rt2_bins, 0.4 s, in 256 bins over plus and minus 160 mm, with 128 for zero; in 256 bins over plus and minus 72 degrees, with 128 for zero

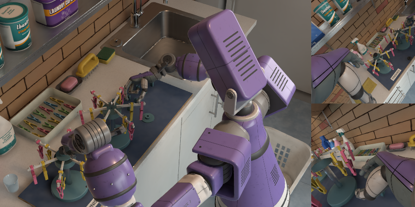R 531 -201 112, -14 82 -55, 98 20 6, 36, tips 15 21 124, 23 72 125, 6 72 125, -10 40 66. L 329 399 449, 0 0 -100, -92 39 0, 90, tips 15 6 124, 23 -99 125, 6 -99 125, -10 -40 66. Base. Camera -263 1072 1477, 35 -65 -68, -88 -48 1

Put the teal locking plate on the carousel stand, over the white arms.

0 114 125 123 101 121 136 159 128 128 128 128 128 128 128 128 128 128 128 128 128 128 128 128 128 128 16 128 128 128 128 128 128 128 128 128 128 128 128 128 128 128
